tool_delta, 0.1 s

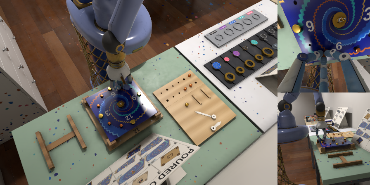R -73 660 423, 1 100 0, -99 1 12, 5, tips 0 -10 145, 9 5 144, -10 6 146. Base. Camera 715, 1 86 50, 100 -1 0

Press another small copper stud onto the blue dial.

R500500508500500500521t500525483i470483474m532481473
